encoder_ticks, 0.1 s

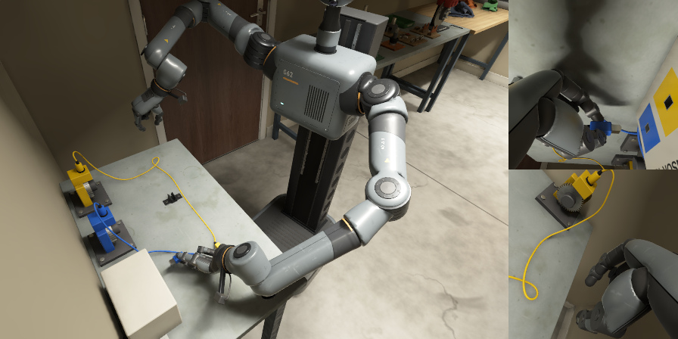R joints 95 115 -100 125 -116 67 -128, 449 -403 150, -12 -25 -96, 94 -33 -3, 19, tips 16 21 124, 26 71 125, 6 43 75, -13 40 67. L joints 61 46 -81 62 -34 47 -63, 670 31 52, 41 -91 -7, 35 8 93, 0, tips 17 -35 124, 25 -59 125, 6 -45 64, -14 -43 57. Torso joints 599. Base. Camera 881 416 769, -57 -45 -69, -65 75 5
3131,3352,910,3475,723,2805,592,19,16,21,124,26,71,125,6,43,75,-13,40,67,2743,2576,1132,2758,1656,2580,1334,0,17,-35,124,25,-59,125,6,-45,64,-14,-43,57,599,0,0,2048

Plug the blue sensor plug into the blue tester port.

3131,3352,910,3476,724,2806,592,20,17,21,124,26,71,125,6,43,75,-13,40,66,2748,2548,1132,2710,1674,2612,1332,0,22,-52,118,24,-42,118,6,-45,64,-13,-43,57,599,0,0,2048
